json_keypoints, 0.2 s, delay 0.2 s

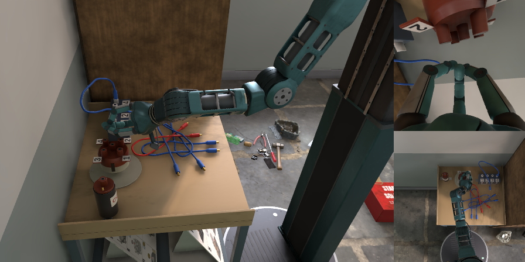R 673 -113 157, 90 -31 -30, 43 62 65, 3, tips 0 -13 154, -2 -1 149, 12 -7 129. Base. Camera 659 632 705, -26 -74 -62, -96 29 5
{"arm": {"points": [565.3, -75.2, 193.1, 668.5, -119.6, 149.4, 678.4, -105.5, 164.3], "thumb": [0.0, -13.3, 153.9], "index": [-1.7, -1.0, 148.8], "middle": [11.9, -6.9, 129.4]}, "base": [0.0, 0.0, 0.000]}

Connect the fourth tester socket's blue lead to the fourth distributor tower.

{"arm": {"points": [565.2, -75.4, 193.2, 664.6, -125.1, 143.7, 682.0, -100.2, 170.0], "thumb": [0.0, -23.3, 152.9], "index": [18.0, 10.2, 152.1], "middle": [11.4, -6.7, 130.2]}}
